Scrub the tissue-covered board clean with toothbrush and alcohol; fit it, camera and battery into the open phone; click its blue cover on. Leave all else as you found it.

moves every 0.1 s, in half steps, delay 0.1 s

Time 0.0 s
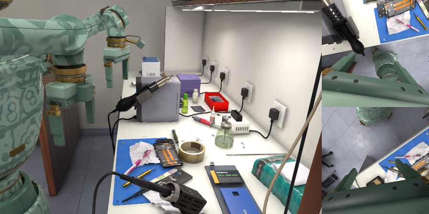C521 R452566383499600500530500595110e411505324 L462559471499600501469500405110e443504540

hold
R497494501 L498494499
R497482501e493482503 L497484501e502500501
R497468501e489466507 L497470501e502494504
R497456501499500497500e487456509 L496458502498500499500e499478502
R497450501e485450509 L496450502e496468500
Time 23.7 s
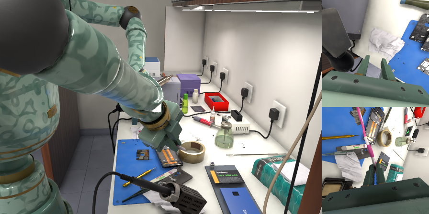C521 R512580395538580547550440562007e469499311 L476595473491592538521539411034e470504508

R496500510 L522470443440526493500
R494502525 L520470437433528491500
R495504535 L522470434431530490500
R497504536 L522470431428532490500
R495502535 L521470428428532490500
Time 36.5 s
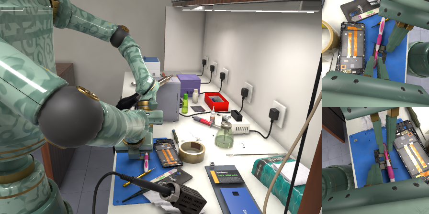C521 R481612431496582557600500506000e469533336 L491608441503587451400500495011e458522519

L506504438
L505504447
L501504494
L496504545
L492504570
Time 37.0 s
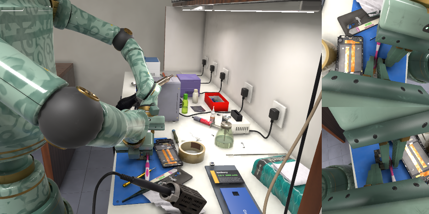C521 R481612431496582557600500506000e469533336 L493608432503587451400500495011e462525512

L493504564e476488542
L496504514e499494506
L501504461e521504471
L504504434
L503502438
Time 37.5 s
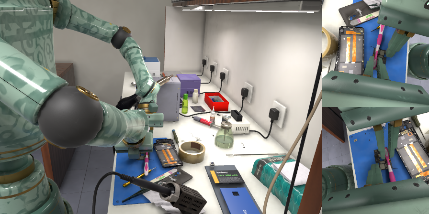C521 R481612431496582557600500506000e469533336 L492609435502587451400500495011e460523516

L500502488
L495502542
L493502568
L494502562
L499502513
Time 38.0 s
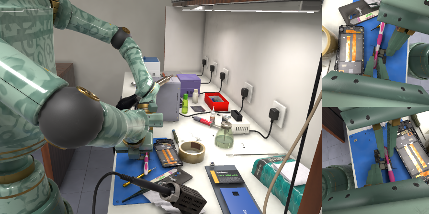C521 R481612431496582557600500506000e469534336 L491609439503587451400500495011e459524517

L504502460
L507502432
L506502438
L502502489e506498490
L497502543e486490529
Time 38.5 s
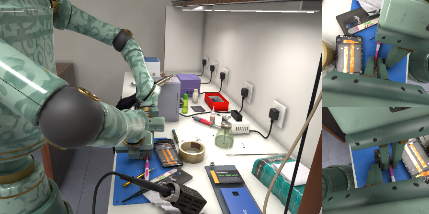C521 R481612431496582557600500506000e469534336 L493609429502587452400500495011e462525511

L494502570
L494502562
L497502512
L501502461
L505504432
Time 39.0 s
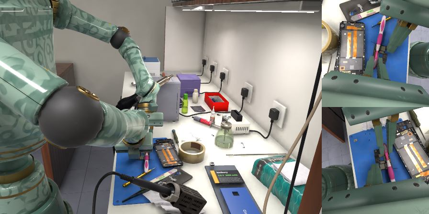C521 R481612431496582557600500506000e469533336 L492610440503587451400500495011e458524518

L503502438
L497502489
L495502542
L494502570
L495502565e476486542
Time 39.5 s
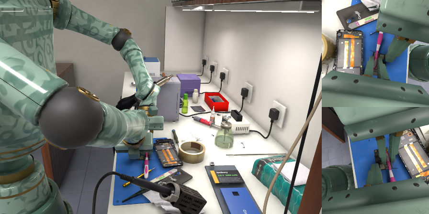C521 R481612431496582557600500506000e469534336 L492610435503587451400500495011e461525514

L498500518
L503498473
L503498469
L501498487
hold
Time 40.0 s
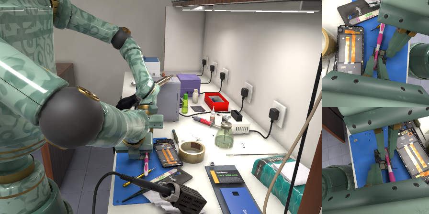C521 R481612431496582557600500506000e469533336 L492610437502587452400500495011e460524516

hold
hold
hold
L502498501
hold
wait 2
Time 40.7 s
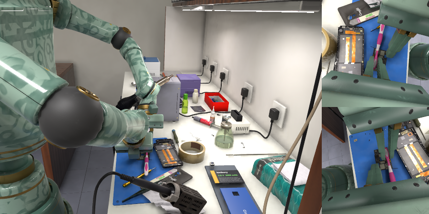C521 R481612431496582557600500506000e469533336 L492610437502587451400500495011e460524516

L500500500500500500510
L500500500500500500506
hold
hold
L500496500
L500490500503500499500
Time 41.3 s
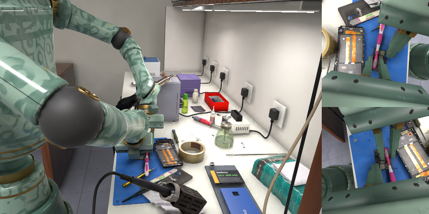C521 R481612431496582557600500506000e469533336 L492610437502587451400500495017e460524516

L500490500504500500500
L498494499
hold
hold
hold
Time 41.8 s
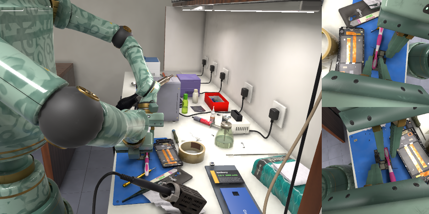C521 R481612431496582557600500506000e469533336 L492608437502588453400500495017e461522516

L499500502500500500483
hold
L500500500
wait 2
L500504500498500499500
L501506491496500500500
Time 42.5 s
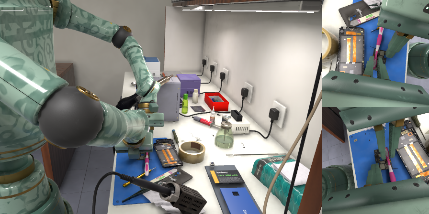C521 R481612431496582557600500506000e469533336 L492608437502588453400500495011e460522516

L501506475
L503508462
L503506457
L501506484
L497506527
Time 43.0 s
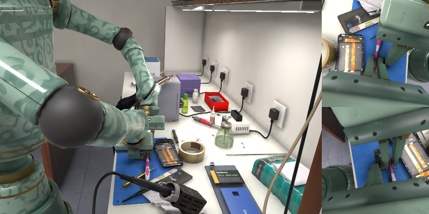C521 R481612431496582557600500506000e469533336 L493609430502587451400500495011e462524511

L494506562
R501500503500500500510 L500500496500500500500
R500498504500500500505
L501500479
hold
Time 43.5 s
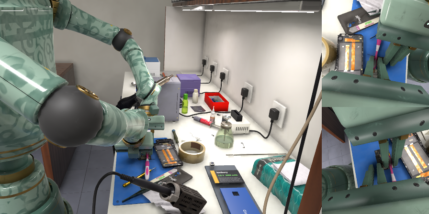C521 R481611431496582557600500506006e469533337 L493609431502587451400500495011e462525512

hold
R498500499504500500500
R499500497507500500500
R498500499506500499500 L500502500
R497502501 L500504504
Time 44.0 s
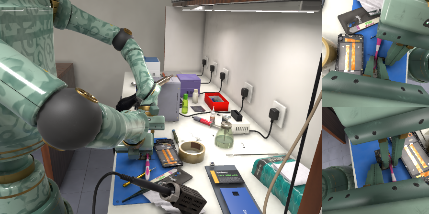C521 R481611431496580560600500506000e469534335 L493609431502587451400500495011e461525512

L497504524
L495506546
L493506557
L494506551
L497506508
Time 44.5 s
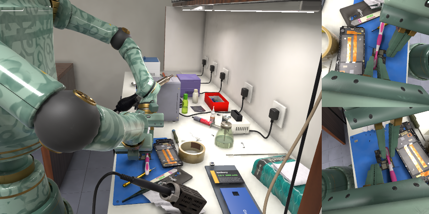C521 R480612431497580560600499506000e468534335 L492609439503587450400500495011e458524518

L503506462
L505506435e531506451
L505504439
L500504488
L494502539
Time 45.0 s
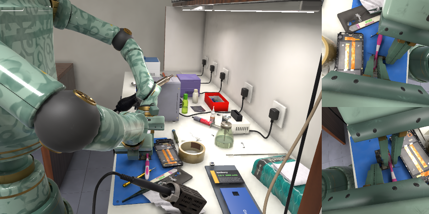C521 R480612431497580560600499506000e468534335 L493609432502587451400500495011e462525512

L491504567
L492504561
L497504512
L503504462
L505504435
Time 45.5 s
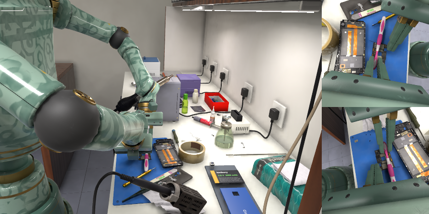C521 R480612431497580560600499506000e468534335 L491609442503587450400500495011e457524519

L507502440
L502500489
L496500540
L495502565e478486543
L496502559
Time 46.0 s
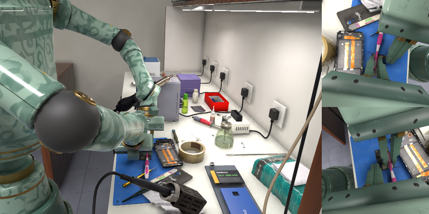C521 R480612431497580560600500506000e468534335 L492610435503587451400500495011e460525515

L501502513
L503502462
L505502435
L504502441
L499500490
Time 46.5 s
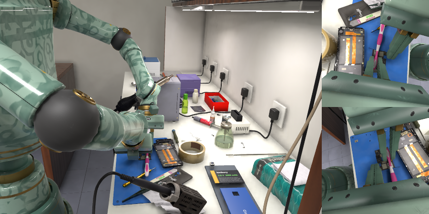C521 R480611431497580560600499506000e468534335 L492610436503587451400500495011e461525514

L494500539
L495498542
L497498517
hold
hold
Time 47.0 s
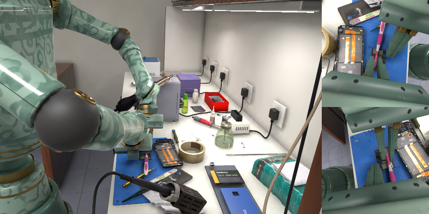C521 R480612431497580560600500506000e468534335 L492610437503587451400500495011e459525516

R502496501 L500500500500500500510
R503494499 L500498500500500500506
R508494498 L500494500503500499500
R513496499 L500490500
R510502499 L500492500503500499500
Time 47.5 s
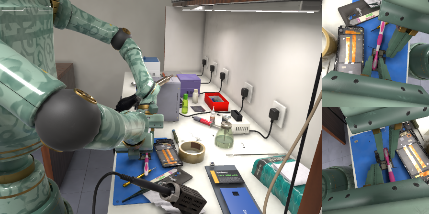C521 R481611431496580560600500506000e469534335 L492610437502587451400500495017e459524516

R503508499 L499496502
hold
hold
hold
L500500500500500500483
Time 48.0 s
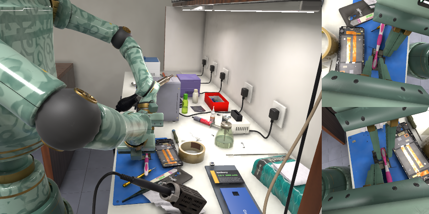C521 R482611431497580560600500506000e469534335 L492608437503588453400501495017e460523516

hold
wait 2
L500500500
L503504499497500501500
L505506492
L507506478497500501500
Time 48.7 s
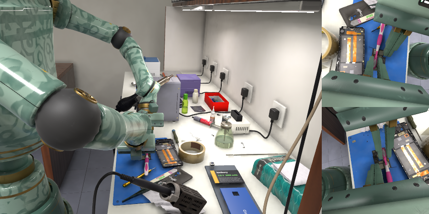C521 R482611431497580560600499506000e469534335 L492608437503588452400500495011e460524516

L507506467
L507506462
L502506485
L496506526e494494517
L490506557
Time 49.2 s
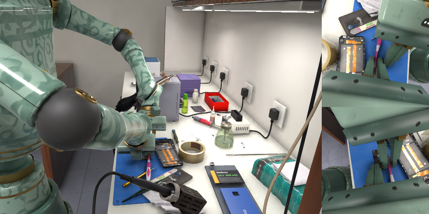C521 R482611431497580560600499506000e469534335 L494609431502587451400500495011e462525511

L487506570
L492506540
L501506487
L505506447
L507506432
